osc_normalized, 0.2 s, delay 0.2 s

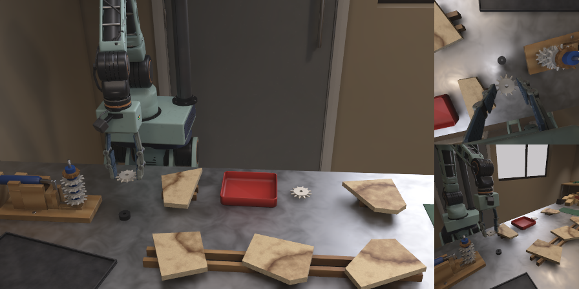R 435 86 108, 0 -1 -100, 5 -100 1, 55. Camera 1420 468 743, -87 -13 -48, -14 99 -2

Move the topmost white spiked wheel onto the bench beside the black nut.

[0.000, 0.003, -0.169, 0.000, 0.000, 0.000, 0.33]
